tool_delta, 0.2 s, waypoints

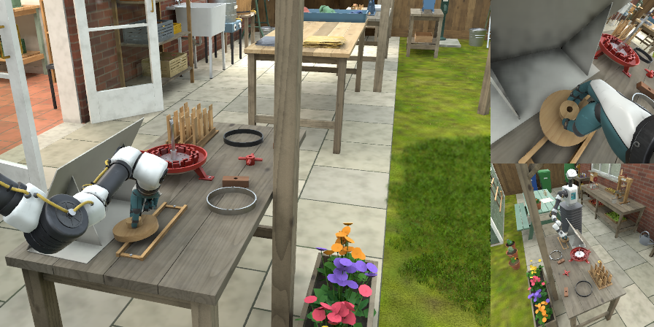R -320 702 1220, -24 97 -9, -16 6 99, 34, tips 15 23 124, 24 72 125, 6 72 124, -9 40 61, -21 40 55. Base. Camera 1509, 0 40 92, 100 1 0

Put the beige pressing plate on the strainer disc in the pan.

R502499490500500500485t501519495i499490498m500493499r500500497l500499499 B500500500
